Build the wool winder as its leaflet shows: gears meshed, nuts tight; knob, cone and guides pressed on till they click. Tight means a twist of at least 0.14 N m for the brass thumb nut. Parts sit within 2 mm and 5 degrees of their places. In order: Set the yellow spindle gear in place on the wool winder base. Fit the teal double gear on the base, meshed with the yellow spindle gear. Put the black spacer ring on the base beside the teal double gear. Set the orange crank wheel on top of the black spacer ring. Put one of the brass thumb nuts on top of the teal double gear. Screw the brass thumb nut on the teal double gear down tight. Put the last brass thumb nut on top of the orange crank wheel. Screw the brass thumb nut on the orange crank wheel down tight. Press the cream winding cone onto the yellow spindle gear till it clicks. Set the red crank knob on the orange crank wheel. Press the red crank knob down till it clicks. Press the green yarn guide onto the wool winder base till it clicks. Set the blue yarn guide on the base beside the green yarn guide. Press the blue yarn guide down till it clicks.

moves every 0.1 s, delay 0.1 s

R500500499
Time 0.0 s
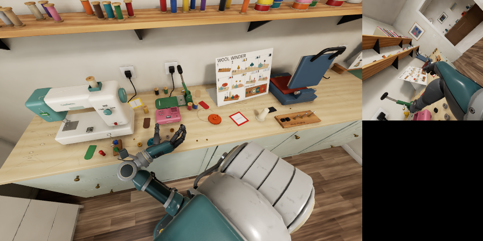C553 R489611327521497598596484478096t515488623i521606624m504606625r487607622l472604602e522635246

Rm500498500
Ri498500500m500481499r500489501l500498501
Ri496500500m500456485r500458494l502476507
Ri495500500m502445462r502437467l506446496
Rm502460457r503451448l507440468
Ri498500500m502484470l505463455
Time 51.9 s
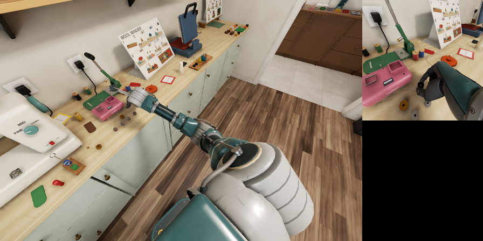C553 R430629377444583499498500600006t516531624i515561625m507544566r490542559l478541553e530614319

R532475483500486500500t500507498i501494498
R532474483500485500500t500509498i501492498m500501499r500501499l500500499
R529475485499485500500t500510497i501491497m500501498r500501498
R524478488499486500500t501511497i502490497l500501498
R519481491500488500500t501512496i502488496m500500498r500501498
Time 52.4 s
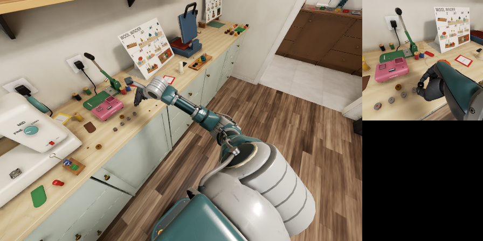C553 R445616369446583485473500596006t516532624i516561625m507545564r490543557l478541552e549608322

R511489494500493500500t501509497i502490497
Rt501508498i501491498
Rt500504499i500495499
Rm500500502r500499501l501499501
R500499499r500499502l501499502
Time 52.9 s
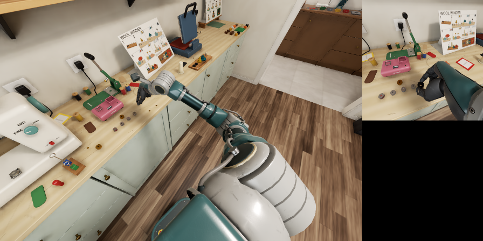C553 R448613368447583481467500594006t516531624i515561625m507545563r490543556l478542551e552606323

Rm500500502 B501498500
B501495500
B502491500
B503487500
B505483499
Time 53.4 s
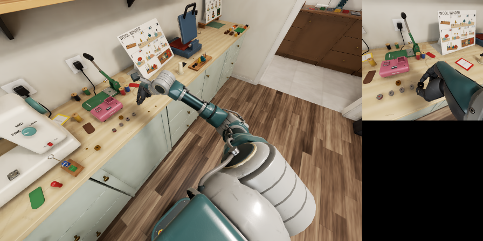C553 R448613368447583481467500595006t516531624i515561625m507545565r490542558l479541553e552606323

B506480499
B506477499
B507474500
B508471499
B509467499
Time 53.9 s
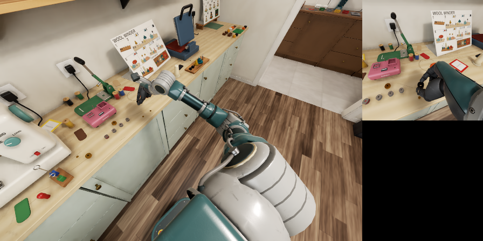C553 R448613368447583481467500595006t516531624i515561625m507545565r490542558l479541553e552606323

B510464499
R500499499 B510461499
B511459499
B512457499
B513454499
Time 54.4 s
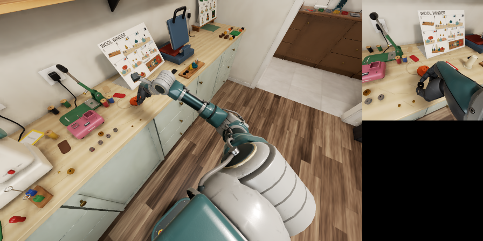C553 R448613368447583481467500595006t516531624i515561625m507545565r490542558l479541553e552606323

B513452499
B513450499
B514448499
B514446499
B515445499
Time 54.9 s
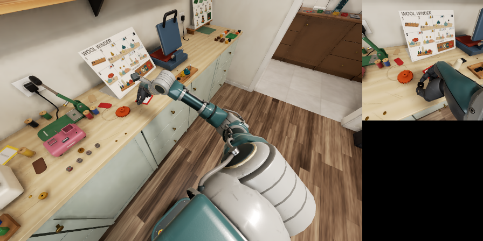C553 R448613368447583481467500595006t516531624i515561625m507545565r490542558l479541553e552606323

B515444498
B515443498
B515443498
B516442499
B516442499
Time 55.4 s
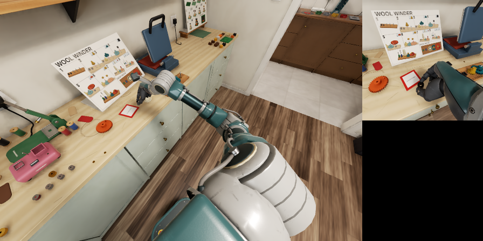C553 R448613368447583481467500595006t516531624i515561625m507545565r490542558l479541553e552606323

B516442499
B515443498
B515443498
B515443499
B515444499
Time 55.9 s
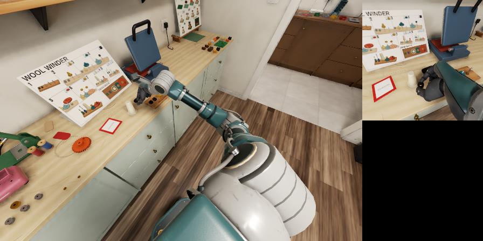C553 R448613368447583481467500595006t516531624i515561625m507545565r490542558l479541553e552606323

B515446499
B514448498
B514449499
B513450499
B513452499
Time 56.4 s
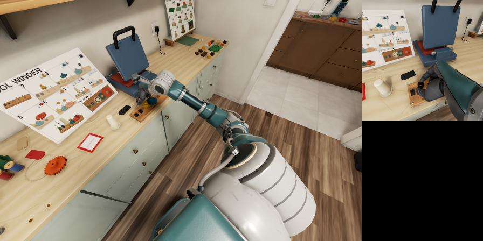C553 R448613368447583481467500594006t516531624i515561625m507545565r490542558l479541553e552606323

B512455499
B511458499
B511460499
B510463499
B509466499
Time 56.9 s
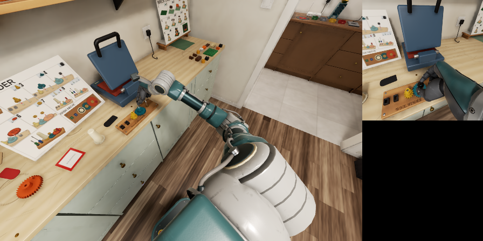C553 R448613368447583481467500594006t516531624i515561625m507545565r490542558l479541553e552606323

B508469499
B508472499
B507475500
B506478500
B505482500
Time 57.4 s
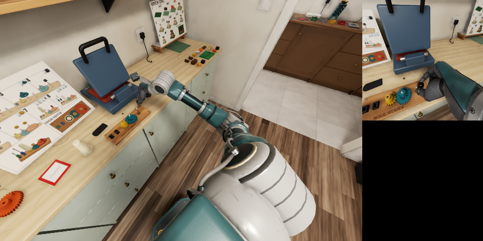C553 R448613368447583481467500594006t516531624i515561625m507545565r490542558l479541553e552606323

B504486499
B503490499
B502493500
hold
hold
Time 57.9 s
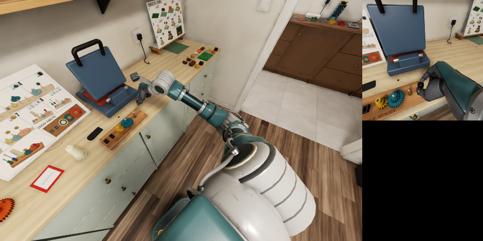C553 R448613368447583481467500594006t516531624i515561625m507545565r490542558l479541553e552606323

hold
R498505499500496500500
R496511500500492500500
R496513501501490500500
R498511500501491500500
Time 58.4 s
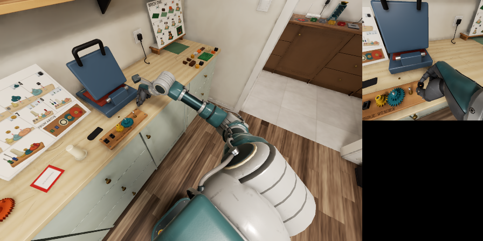C553 R447617368449583477459500591006t516531624i515561625m507545565r490542558l479541553e552606323

R500507499500494500500
R500502498500498500500
hold
hold
hold
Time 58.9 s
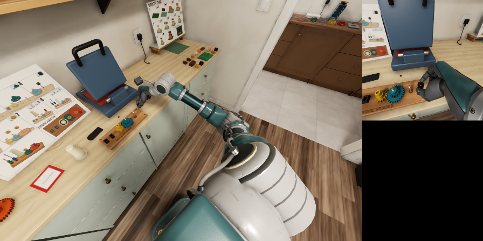C553 R447619368450583474454500589006t516531624i515561625m507545565r490542558l479541553e553606323

hold
hold
R500499498
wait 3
R493500495
R486501490
R482502488
R484504488500500499500
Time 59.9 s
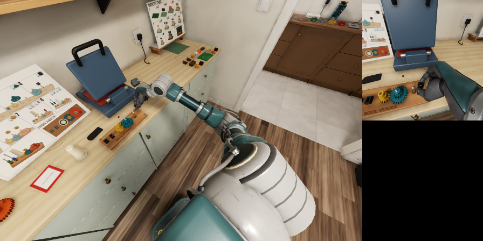C553 R442619365450583474454500589006t516531624i515561625m507545565r490542558l479541553e549607323

R488506491
R491507494
R495507497
R498505499
R499504500
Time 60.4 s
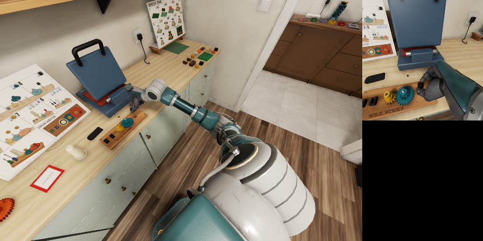C553 R438623363451583474454500589006t516531624i515561625m507545565r490542558l479541553e546609322

R499504500
R500504499
R500502498
R500501498
hold
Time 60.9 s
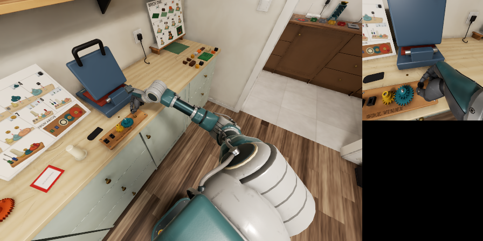C553 R438625363451583474454500589006t516531624i515561625m507545565r490542558l479541553e545610321

hold
hold
R501501499
R501503499
R500504499
R499502498
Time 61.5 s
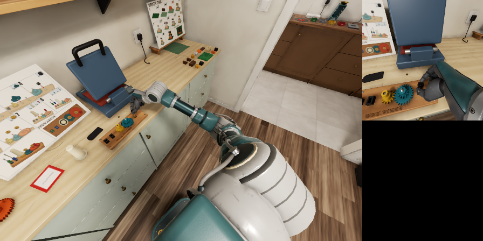C553 R438626364451583474454500589006t516531624i515561625m507545565r490542558l479541553e546610321

R499501497
R501500497
R502500498
R502500500
R500500501
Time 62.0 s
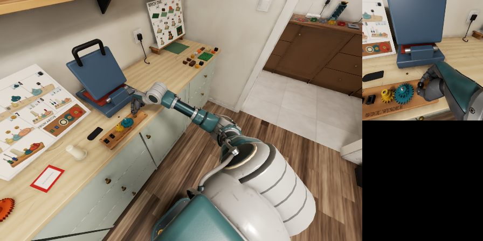C553 R438627363451583474454500589006t516531624i515561625m507545565r490542558l479541553e546610321

R498501501
R498501499
R500501497
Rt500506499i501493498m500500501
R500501498t500507498i501492497m499500500
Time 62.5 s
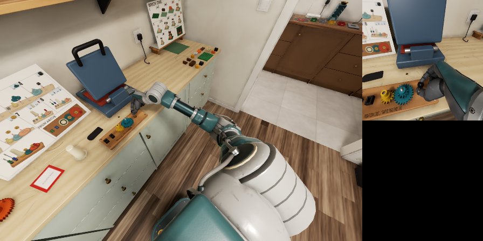C553 R438627363451583474454501589006t516531624i515561625m507545565r490542558l479541553e546611321

Rt501504499i501495498
Rt500505499
Rm500500501
R500503499
R500507499
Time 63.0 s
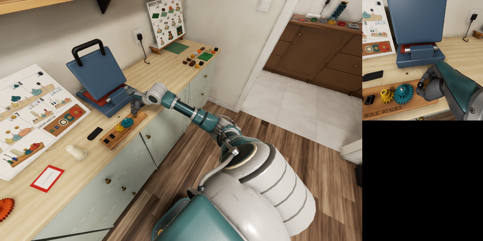C553 R438628363451583474454500589007t516531625i516561625m506545566r490542558l479541553e546611320

R500511499
R500511499
R500511498
R500510498
R500508499
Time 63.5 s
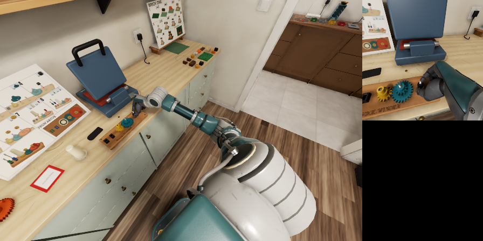C553 R438634363451583474454500589007t516531625i516561625m506545566r490542558l479541553e546612319

R500506499
hold
hold
hold
R500498499t500502499i500498499
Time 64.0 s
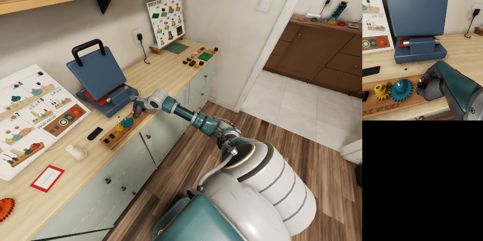C553 R438635363451583474454500589006t516531625i516561625m506545566r490542558l479541553e546613318

R500497499t501500500i500499500
R500497499t500499500i500501500
Rt500499500i500502500
Rt500498500i500502500
R500498499t500497500i500503500
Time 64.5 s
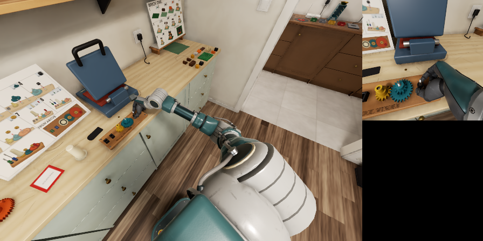C553 R438635363451583474454500589010t517529625i516563625m506545566r490542558l479541553e546613318

R502492500t499495500i499505500m500500502r500500502l500499502
R504484500t499497500i500503500r500500503l500499504
R503480500499497502500t499493500i500507501m500498505r500500504
R501478500498494503500t499493500i500508501r500500502l500500503
R499474499497492504500m500500505r500500502
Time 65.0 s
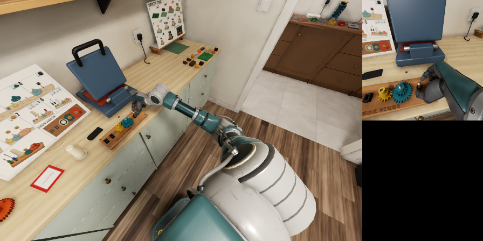C553 R439627364450582471451501587021t515521625i516572626m506543571r490542562l478540557e547610321

R494469497497490505500r500500502l500500502
R487470495497490505500
R480473494498491503500m500500501
R476480490499493501500r500499501l501499501
R477487488501495500500
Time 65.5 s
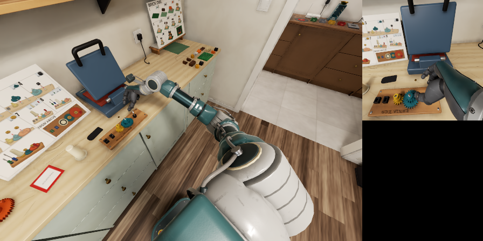C553 R432613361451577460437501578026t515518625i515575626m506544574r490542564l478540559e540605326

R487494491r500499501
R496497496r500499501
hold
R500499499
B500500501
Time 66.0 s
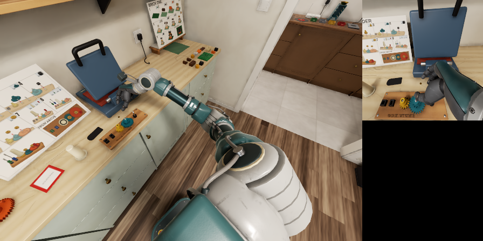C553 R428612360452578459436500577026t515518625i515575626m506543574r490540566l479539559e537605327

B500504507
B500510520
R499500498500500500500 B500519535
B500526549
R498499497 B500532560
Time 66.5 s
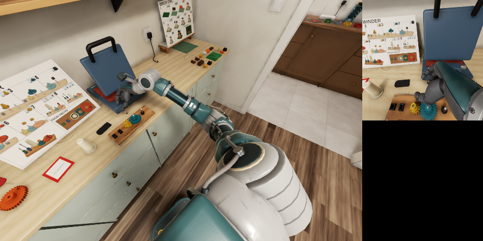C553 R428612359452577459436500577026t515518625i515575626m506543574r490540566l479539559e536605326

B500536569
B499539574
B499540575
B499540574
B499537570
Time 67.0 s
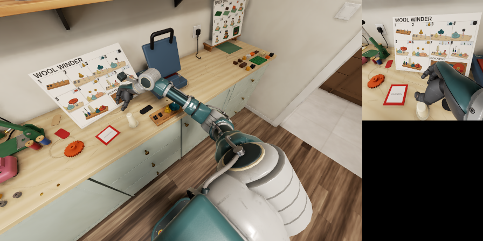C553 R428612359452577459436500577026t515518625i515575626m506543574r490540566l479539559e537605327

B499533563
B499528553
B500522541
B500515528
B501507513
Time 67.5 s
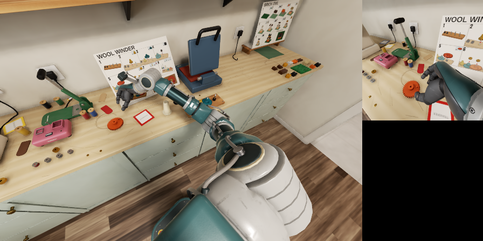C553 R429612360452578459436500577026t515518625i515575626m506543574r490540566l479539559e538605327

hold
hold
hold
hold
hold
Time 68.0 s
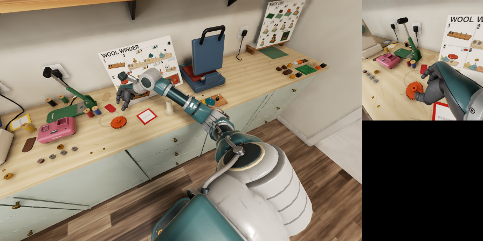C553 R428612360452577459436500577026t515518625i515575626m506543574r490540566l479539559e537605327

hold
hold
hold
R498509501
R495520504500499500500
R493527506
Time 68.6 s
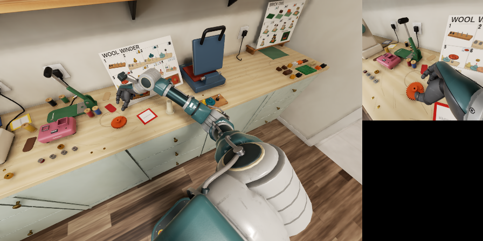C553 R428614360452577459436500577026t515518625i515575626m506543574r490540566l479539559e536606326

R492528507500499501500
R493526506500499501500
R495522505
R497512503
R499504500
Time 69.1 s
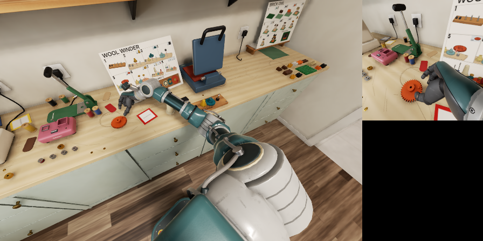C553 R425628364452577458434500575026t515518625i515575626m506543574r490540566l479539559e533609324

hold
hold
R493501490500503500500
R487504481500506500500
R485510479500508500500
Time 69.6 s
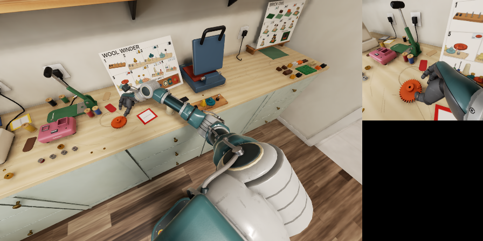C553 R422629362451577459436500577026t515518625i515575626m506543574r490540566l479539559e532611322

R488515484500509500500
R490518489500506500500
R494517493t500503500i500496500
R497512497t500506500i500494500
R499506498i500494500
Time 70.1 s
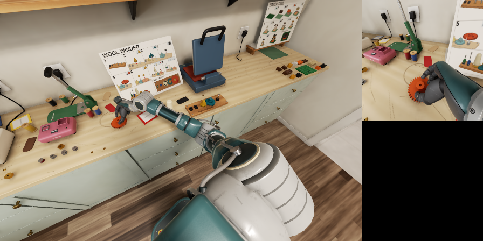C553 R417637356447577464444500583023t515520625i515573626m506543574r490540566l479539559e530616317

R499502498t500505500i500493500
Rt500505500i500493500
Rt500505500i500493500
Rt500505499i500498499
Rt499505500
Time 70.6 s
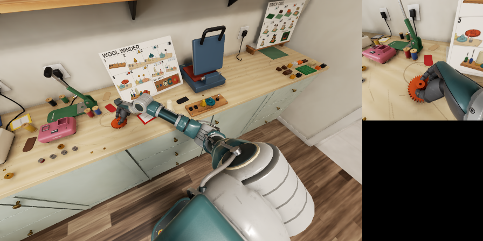C553 R417638356447577464444500583012t516527625i515564626m506543574r490540566l479539559e530616317

Rt500505499i501492498
Rt500511497i502484496m500500498r500500498l500500498
R500500499t501517494i503477493m500500497r500500497
Rt501520493i503478492m500500497r500500497l501500497
Rt501521493m500500497r500500497
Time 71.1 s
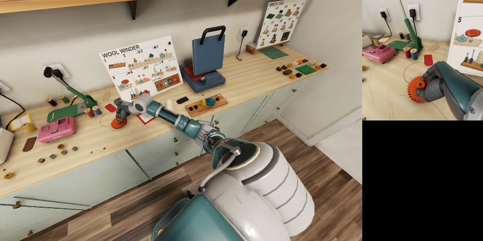C553 R417638356447577464444500583009t516528624i515562625m506544571r490540563l479539557e530616317

R500499499t500514496i502487496m500500497r500500497l501501497
R500493499t500509498i502490498m500500497r500500497
R501486499500501500500i502490497m500500497r500500497l500500498
R502481504500504501500m500500497r500501497l500500498
R505480510500507501500m500500497l500500498
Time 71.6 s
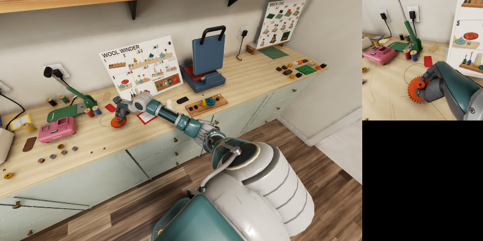C553 R417633357446576465446500584010t515528625i516562626m506544567r490540559l479540553e530615318

R510482519500510500500
R515483526500512500500t501511497i501490497m500501497r500501498l500501499
R519482531500514500500
R521479533500516500500
R520478533500516500500r499502499l500501499
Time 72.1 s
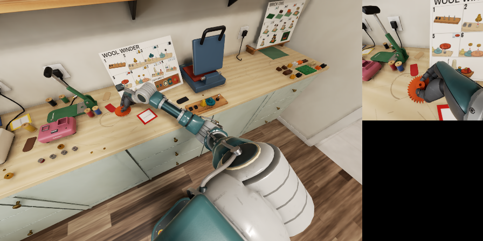C553 R425624372439576478467501594010t515528624i515562626m507545563r490542556l478541552e532613320

R518478531500516500500t501512497
R516481528500514500500t501511497
R513485522500511499500t501512497
R507491512501507499500t501511497
R502496503
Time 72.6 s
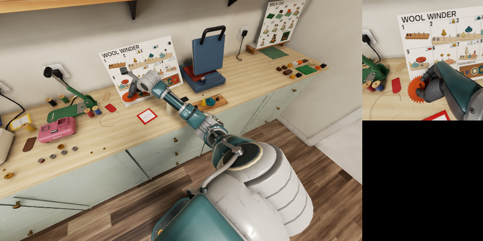C553 R432615386436577492489500599010t515528624i515562626m507545563r490543556l478542551e531610323

hold
hold
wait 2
B500500494
B500502484
B500503471
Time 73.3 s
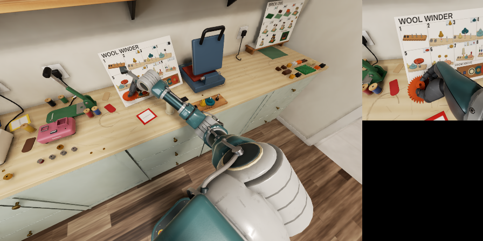C553 R432616386436577493489500599010t515528624i515562626m507545563r490543556l478542551e531611322

B500505460
B500506450
B500507441
B500507434
R500499499 B499508428
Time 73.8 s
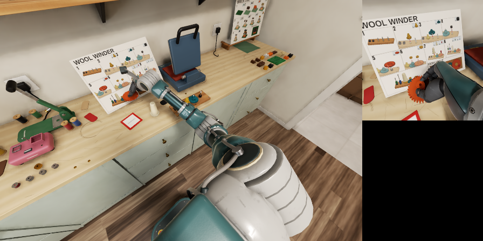C553 R432615386436577493489500599010t515528624i515562626m507545563r490543556l478542551e531611322

B499508423
B500509420
B500509419
B500509420
B500509423
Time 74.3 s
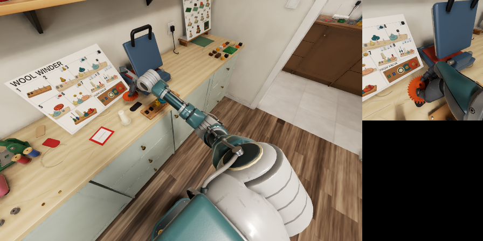C553 R432615386436577493489500599010t515528624i515562626m507545563r490543556l478542551e531611323

B500508428
B500507434
B500507441
B500506450
R500499498500500500500 B500504460
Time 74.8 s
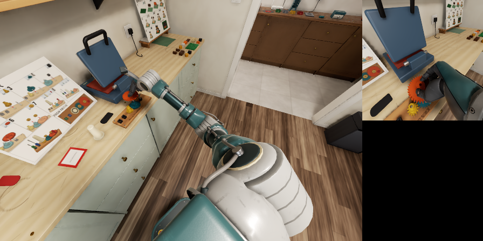C553 R432615386436577493489500599010t515528624i515562626m507545563r490543556l478542551e531611323

B500503471
B500502483
hold
Rt502511497
hold
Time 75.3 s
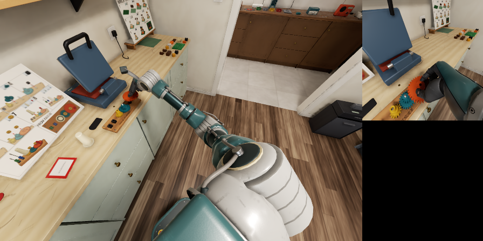C553 R432615386436577493489500599010t515528624i515562626m507545563r490543556l478542551e531611323

hold
hold
R505498506
R509497514
R509499515
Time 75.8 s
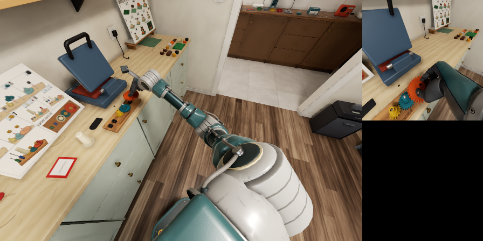C553 R434615389436577493489500599010t516528624i515562626m507545563r490543556l478542551e532610324

R506503510
R503503504
hold
hold
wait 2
R492500497501499500500
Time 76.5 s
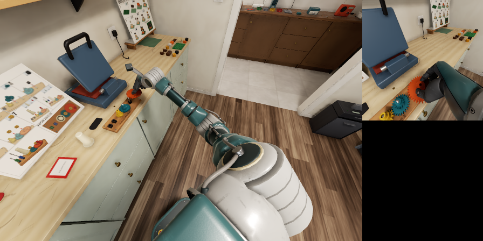C553 R436616392436577493489500599010t516528624i515562626m507545563r490543556l478542551e532609324

R483501496
R478502495501499500500
R479504495501499500500
R485507496
R490508498
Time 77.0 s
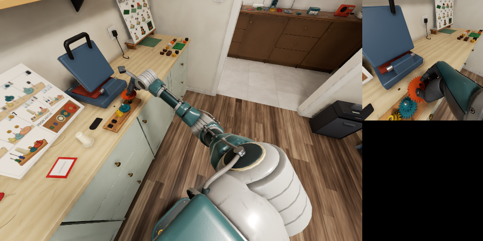C553 R427619390436577492487499599010t516528624i515562626m507545563r490543556l478542551e525609323

R495507499
R497505499
R499504500
R500504500
R500503499
